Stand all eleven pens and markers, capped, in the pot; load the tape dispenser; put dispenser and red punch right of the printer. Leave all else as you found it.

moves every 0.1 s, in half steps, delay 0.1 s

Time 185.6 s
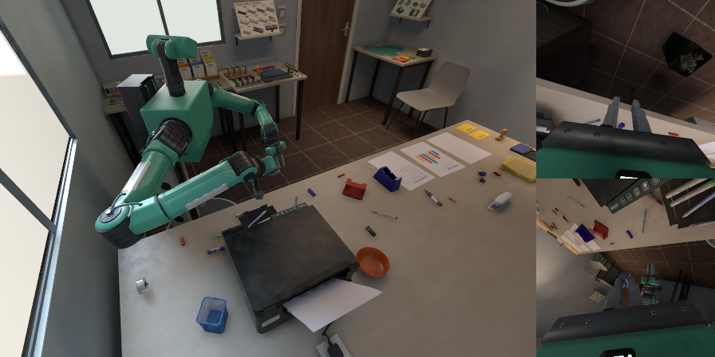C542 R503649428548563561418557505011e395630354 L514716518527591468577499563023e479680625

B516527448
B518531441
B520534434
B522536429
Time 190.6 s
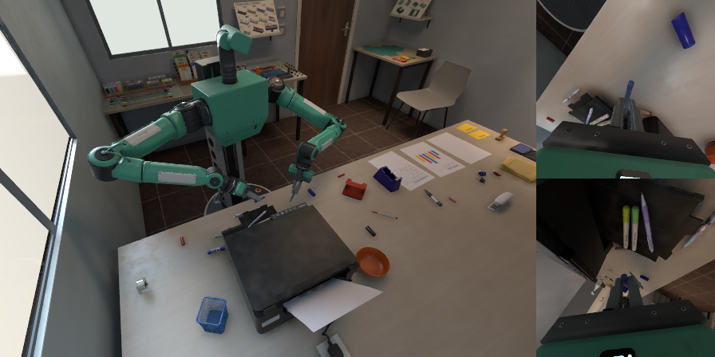C542 R487691433578563504450557565011e357628417 L526705457470592476588517456007e587672550

R523498520 L469442502514550530500
L463452494510542525500
L459470483505526515500
R499498502 L461490477
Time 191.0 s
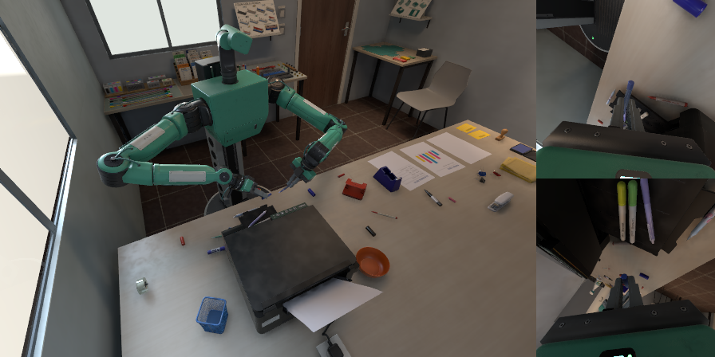C542 R493691437578563504450557565011e363630414 L519693457445584501559540430007e584669539

L478498486
L493498496500500500500
hold
hold
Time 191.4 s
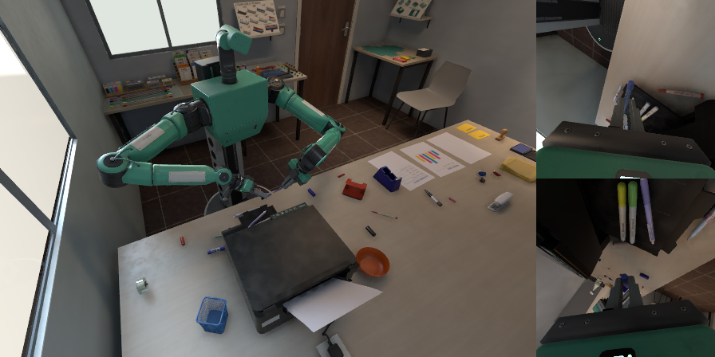C542 R492691437578563504450557565011e363630414 L514691453443582504556542428007e581669533

hold
hold
hold
R499500504
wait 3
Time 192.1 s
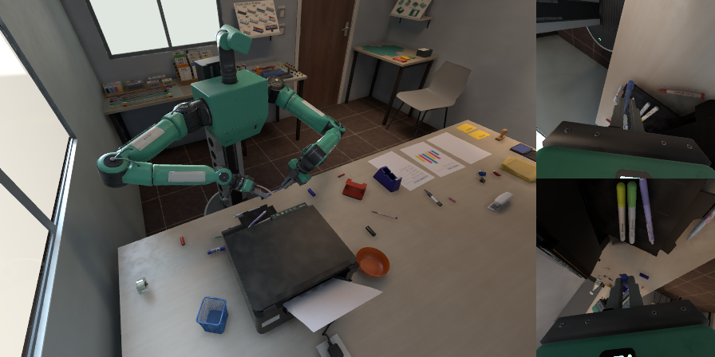C542 R492691437578563504450557565011e363631414 L514691453443582504556542428007e581669533

R505500507 L497496497
R508502512 L492496493
R510500513 L491496492
R511498512 L491498492
R511498512 L490498494
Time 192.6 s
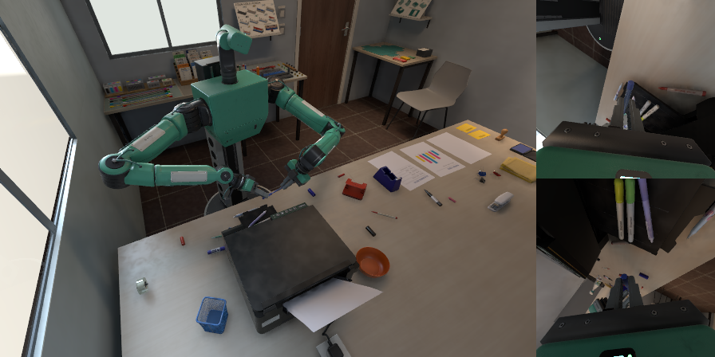C542 R494692439578563504450558565011e365632413 L512691452443582505555542428007e580668532

R511498512 L488498495
R511498512e518496492 L488498495499498502500
R512500510501498498500 L490498494
R514498512501496498500 L488496492497498503500
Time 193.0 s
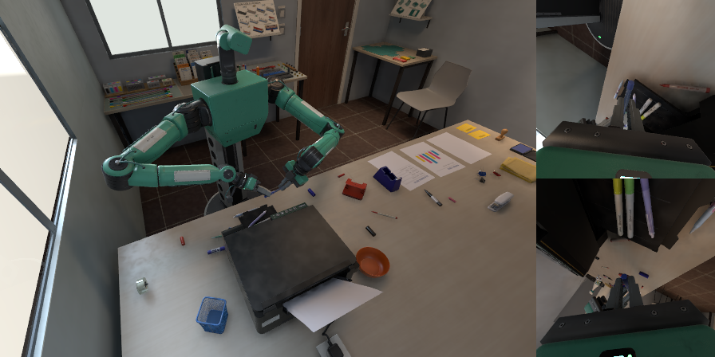C542 R496692441578563504450558565011e368632412 L510691450443582504556542429007e579669529

R514498515503496497500 L487494491495498506500
L485496493
R513498519
hold
